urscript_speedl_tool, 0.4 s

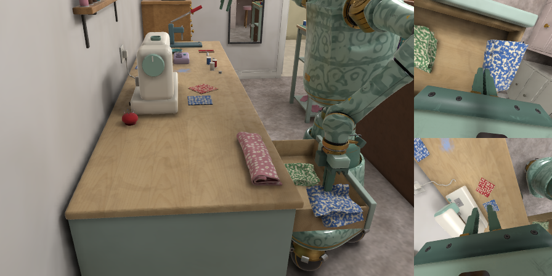R 81 174 1653, -26 97 0, 95 26 -17, 20. L 355 581 825, 0 100 -2, 7 -2 -100, 3. Base. Camera 686, 0 46 89, 100 0 0

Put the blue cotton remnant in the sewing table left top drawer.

speedl(in_tool([0.000, 0.000, 0.000, 0.00, 0.00, 0.00]), a=5) # right
rq_move(209) # right
speedl(in_tool([-0.001, -0.030, 0.012, 0.00, 0.00, 0.00]), a=5) # left
rq_move(243) # left
set_base([0.000, 0.000, 0.000])
